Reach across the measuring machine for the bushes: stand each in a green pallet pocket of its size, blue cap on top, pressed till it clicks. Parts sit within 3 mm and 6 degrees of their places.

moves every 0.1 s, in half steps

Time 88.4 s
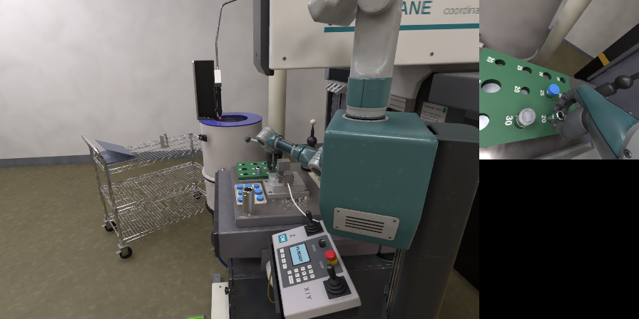C521 R536641578502600502543498590012t516534623i524561624m506562625r490543556l478541551e577601488

R502518497
R501516496
R501510496
hold
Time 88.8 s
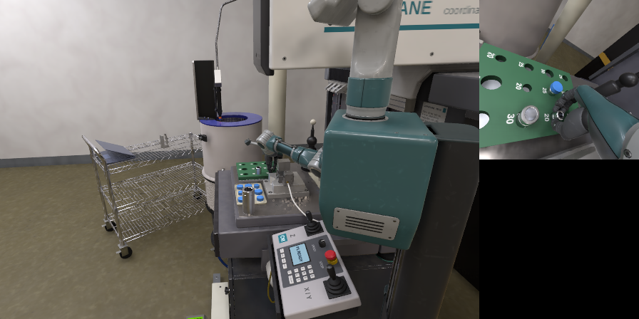C521 R536645578502600502543498590012t516534623i524561624m506562625r490543556l478541551e576602487

hold
hold
Rt500506498i499497499m500496498
Rt500501500i500499500m500499500
Rt500499500i500501500m500501500
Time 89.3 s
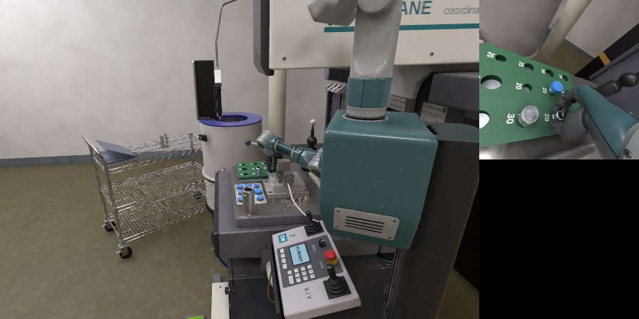C521 R536645578502600502543498590013t516533624i524561625m506562625r490543556l478541551e576602487

Rt500499500i500502500m500502500
Rt500499500i500502500
hold
R501490498
R501476498e504488508
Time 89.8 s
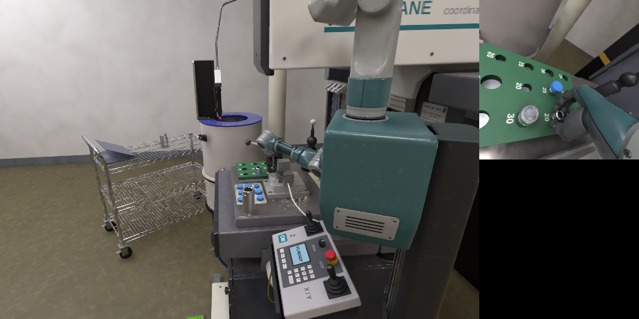C521 R536644578502600501543498590017t516532624i524563625m506564625r490543556l478541551e576602487

R501452498
R502426497i500499500
R507414495500496500500t500499500m500501500r500500501
R519418492500490500500t500498500i500501500r500497503l500499504
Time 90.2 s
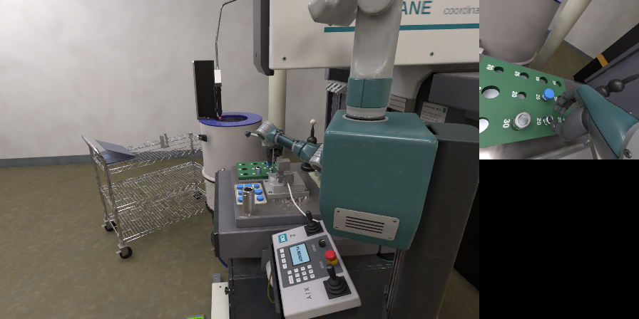C521 R536634578501600502543498590017t516532624i524563625m506564625r490543556l478541551e578598490

R532440492500482500500t500497500r500498506l500499503
R541460494499472502500i499502500r500499504l501498506
R542478492497464500500r500500506l501499504
R540486491497462500500l501499504
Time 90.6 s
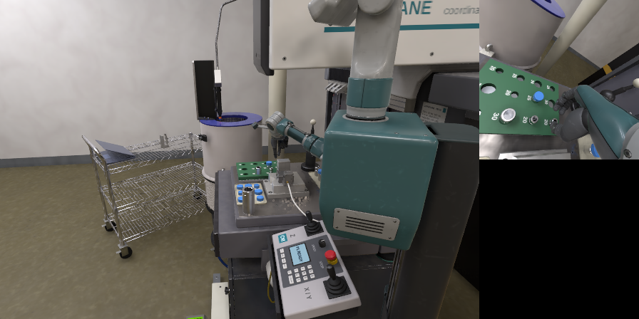C521 R543623577501600501526498597021t515529624i524565625m506565625r490540562l479539557e590596490

R537490491499462502500r500500504l500500502
R536492493499462502500
R536494493500462500500l500500501
R537496491498462499500
